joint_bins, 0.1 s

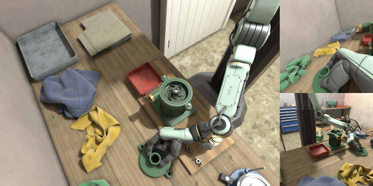R joints -38 17 59 -69 -55 156, 685 259 37, 76 31 -57, 40 -91 4, 21, tips 20 29 148, 20 85 150, 8 54 76, -14 52 67. Torso joints 771. Camera 740 351 756, -16 -45 -88, -87 48 -8

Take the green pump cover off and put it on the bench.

129 128 128 128 128 127 48 128 128 128 128 128 128 128 128 128 128 128 128 128
